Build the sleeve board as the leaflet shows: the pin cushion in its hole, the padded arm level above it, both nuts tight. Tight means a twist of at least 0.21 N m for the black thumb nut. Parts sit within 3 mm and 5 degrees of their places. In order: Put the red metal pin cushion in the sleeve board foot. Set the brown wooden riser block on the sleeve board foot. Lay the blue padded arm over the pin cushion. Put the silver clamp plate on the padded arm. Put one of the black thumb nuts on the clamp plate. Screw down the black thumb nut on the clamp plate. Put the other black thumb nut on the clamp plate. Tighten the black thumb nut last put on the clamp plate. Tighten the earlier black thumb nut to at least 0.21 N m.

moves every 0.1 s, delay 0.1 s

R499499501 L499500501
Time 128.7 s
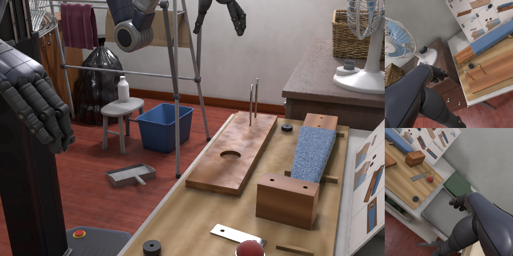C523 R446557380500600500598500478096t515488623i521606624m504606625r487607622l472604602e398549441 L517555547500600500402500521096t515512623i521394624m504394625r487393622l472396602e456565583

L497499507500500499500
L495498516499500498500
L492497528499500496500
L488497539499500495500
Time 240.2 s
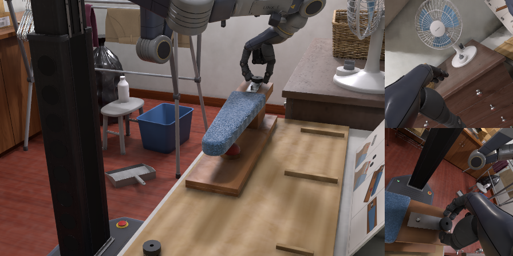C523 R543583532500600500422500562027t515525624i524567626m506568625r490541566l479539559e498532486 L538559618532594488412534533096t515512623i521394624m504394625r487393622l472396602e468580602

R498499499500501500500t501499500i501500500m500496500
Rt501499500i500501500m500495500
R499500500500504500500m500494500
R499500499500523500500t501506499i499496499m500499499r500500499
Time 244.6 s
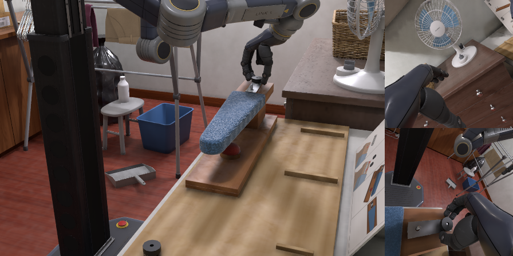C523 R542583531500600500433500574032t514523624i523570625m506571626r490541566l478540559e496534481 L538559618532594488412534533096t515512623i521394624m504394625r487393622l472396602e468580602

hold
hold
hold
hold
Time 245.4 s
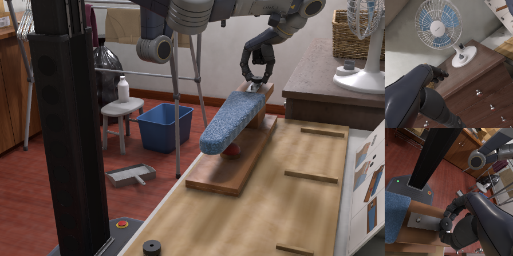C523 R543583531500600500422500562027t515525624i523567625m506566625r490540566l478540559e498531485 L538559618532594488412534533096t515512623i521394624m504394625r487393622l472396602e469580602

R499499500i500496500m500501500
R499500500500505500500i500496500
R499500499500523500500t500504499i500500499m500498499
R499500499500544499500t501509499i499498499m500495499r500500497l501500498e475523464
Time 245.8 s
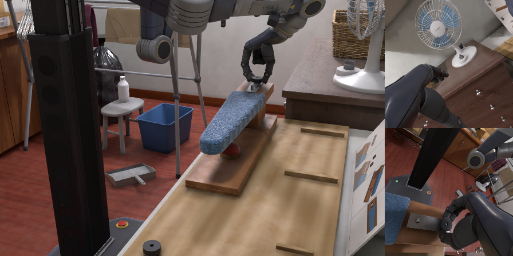C523 R543583532499600500427500568026t515524624i524564626m506566625r490540566l478540559e496534482 L538559618532594488412534533096t515512623i521394624m504394625r487393622l472396602e469580602

R499500499500554499500t501508499m500496499
R498499499500555499500m500496499r500500497l501500497
R499499500501555500500t500507498i499496499m500495498r500500497e460528473
R499500500501555500500t501508498i499495499m500494498r500500497l500500498
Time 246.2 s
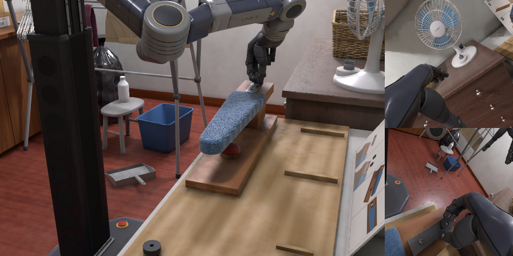C523 R543583531500600499497501600023t515527624i523565625m506566625r490540563l479540556e480546467 L538559618532594488412534533096t515512623i521394624m504394625r487393622l472396602e469580602

R499499500500555499500t501509498m500493498r500500497l500500498
R499499500500554499500r500500497l500501498
R499499500500553500500l500501498
R499499500500552500500r500501497l500501498
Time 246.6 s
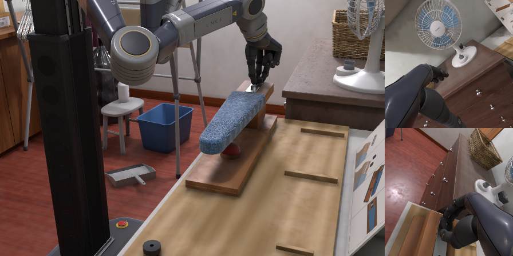C523 R543583531500600500563500578022t515527624i523565625m506565625r491540560l479540554e470554464 L538559618532594488412534533096t515512623i521394624m504394625r487393622l472396602e469580602

R499499500500553500500
R499499500500555500500e510511527
R499499500499556500500r499501499l500501498
R499499500499556500500
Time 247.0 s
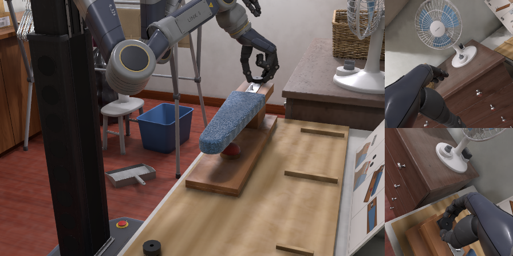C523 R543583531500600501600500509022t515527624i523565625m506565625r491541557l479541552e469561473 L538559618532594488412534533096t515512623i521394624m504394625r487393622l472396602e469580602

R499499500499556500500e530495540
R499499500499555500500i500496499r500502499
R498498500499538500500
hold
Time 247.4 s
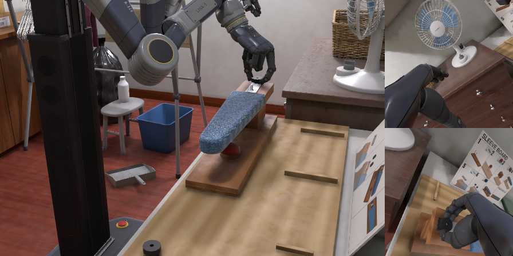C523 R543583531501600501574500433022t514527624i523564625m506565625r490542556l478542551e479560489 L538559618532594488412534533096t515512623i521394624m504394625r487393622l472396602e469580602

R498499500499503501500
hold
Rt502508498i499497499m500495498
Rt501503499i500499499m500498499
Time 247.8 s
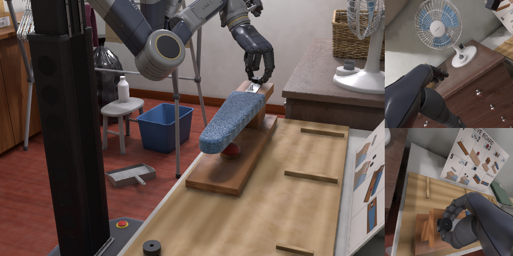C523 R543583531500600500564500423022t514527624i524564625m506565626r490543556l478542550e481559493 L538559618532594488412534533096t515512623i521394624m504394625r487393622l472396602e469580602

R499499500500498500500t500499500i500501500m500501500
R499499500500481500500t500498500i500502500m500502500e493501483
R499499500500459500500t500497500i500503500m500503500
R498500499500447500500t500496500i500504500m500503500
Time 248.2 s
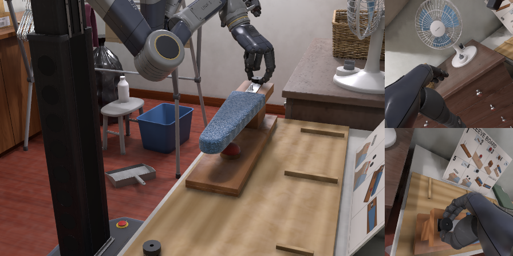C523 R543583532500600500573500432025t514526624i524565625m506567626r490543556l478542550e480559490 L538559619532594488412534533096t515512623i521394624m504394625r487393622l472396602e469580602

R498500499500445500500e472503460
R498500499500444500500t500499500i500502500m500502500r500499502l500499501
R498500499500444500500r500497503l501498505
R499499500501445500500t501501500i500501500r500498506l500499504
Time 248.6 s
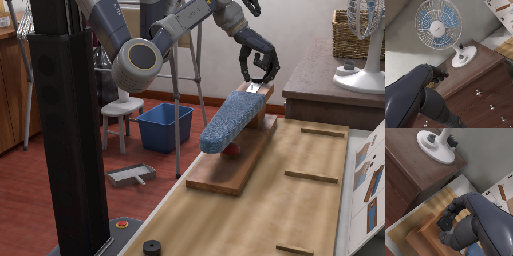C523 R543583531500600499600500505032t514522624i524569625m506570626r490543556l478542551e469560474 L538559618532594488412534533096t515512623i521394624m504394625r487393622l472396602e468580602

R500499500501446500500r500499504l501498504
R499500499501447500500l500499504
R499499499501447501500r500500502l501499504
R500499500501446501500r500500502l500500503
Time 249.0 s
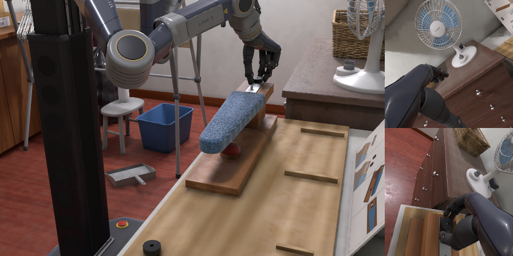C523 R542583531500600499565501576032t515523624i524570625m506570626r490540562l479539556e469553464 L538559618532594488412534533096t515512623i521394624m504394625r487393622l472396602e468580602

R500499501501446501500r500500502
R499499501501445500500r500500502
R499499501500444500500r500500502
R499499500500444500500r500500502e541467536
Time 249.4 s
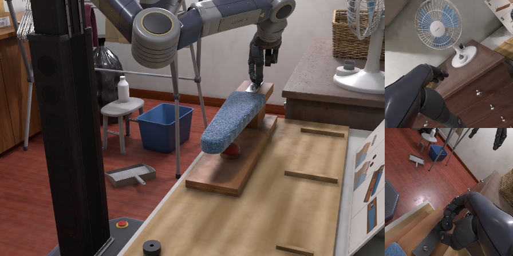C523 R543583531499600500489500599032t515523624i524570625m506571626r490540564l478539559e484543469 L538559618532594488412534533096t515512623i521394624m504394625r487393622l472396602e468580602

R499499500500445500500
R499498500500459500500
R499499501500481500500
R499500499
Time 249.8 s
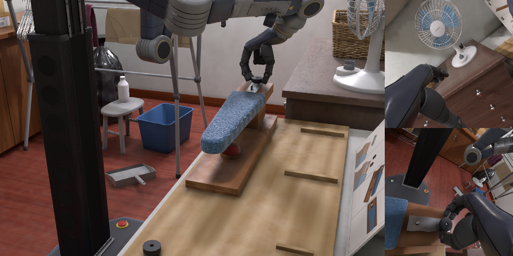C523 R543583532500600500422500563032t515523624i524570625m506571626r490540566l478539559e499531485 L538559619532594488412534533096t515512623i521394624m504394625r487393622l472396602e468580602

hold
hold
hold
Rt500504500i500496500m500494499
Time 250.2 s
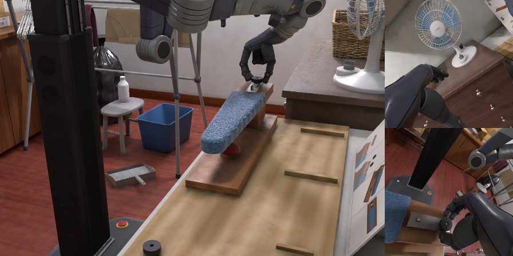C523 R543583531500600500422500562032t515523624i524570625m506571626r490540566l478539559e499530485 L538559618532594488412534533096t515512623i521394624m504394625r487393622l472396602e468580602

R498500499
R498500499500501500500t500504500i500496500m500494499
Rt500499500i500496500m500495500
R498499499500501500500i500496500m500501500
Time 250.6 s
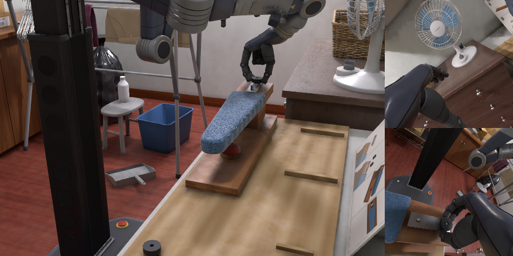C523 R543583531500600500422500562025t515526624i524566625m506566625r490540566l478539559e498531485 L538559618532594488412534533096t515512623i521394624m504394625r487393622l472396602e468580602

R498499499500505500500i500496500m500501500
R499500499500524500500t500501500i499500500m500499500
R499500499500544499500t501506499i499499499m500496499r500500499e474521462
R499500499500553499500t501509498i499497498m500494498r500500497l501500497
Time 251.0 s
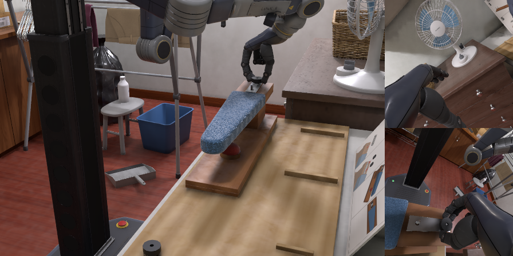C523 R543583531499600499440500580025t515525624i524564626m506566626r490540566l478539559e493536476 L538559619532594488412534533096t515512623i521394624m504394625r487393622l472396602e468580602

R499500499501555499500t501509498i499495499m500493498
R499499500501556499500t501509498i499495499r500500497e460527471
R499499500500555500500t501509498m499492498r500500497l501501498
R499499499500553500500m499492497l501501498
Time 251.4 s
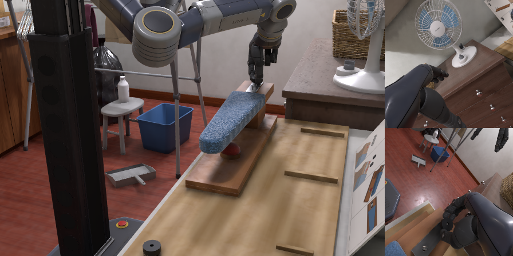C523 R542583531500600500507501600022t515527624i524564625m507566626r490540563l479539556e480545466 L538559618532594488412534533096t515512623i521394624m504394625r487393622l472396602e469580602

R499499499500552499500r500500497l500500498
R499499499500551499500r500500497l500500498
R499499499500550499500
R499499499500552499500r500501498l500501498
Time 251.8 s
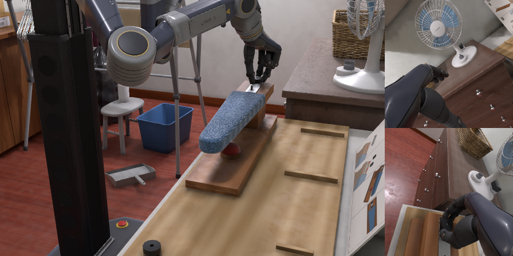C523 R543583531499600501581500558022t515528624i524564625m506566626r490540559l479540553e468556465 L538559618532594488412534533096t515512623i521394624m504394625r487393622l472396602e469580602

R499499500499554500500
R499499500499555500500e520507532
R499499499499556500500r499501499l500501499
R499498499499556500500
